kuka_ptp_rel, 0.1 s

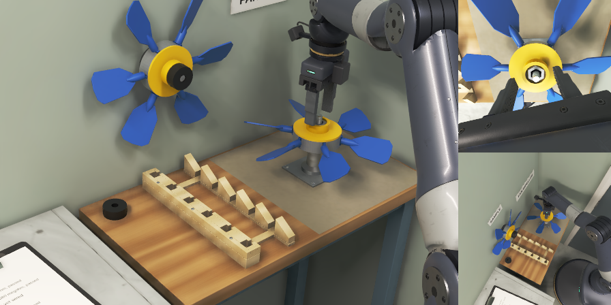R joints 35 47 54 0 79 -42, 527 -330 138, 0 0 -100, 11 -99 0, 60. Torso joints 507. Base. Camera -160 814 831, 53 -67 -52, -76 -64 5

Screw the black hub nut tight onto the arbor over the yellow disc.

PTP_REL {A1 -1.45, A2 -1.69, A3 2.44, A4 0.54, A5 -1.20, A6 2.36}
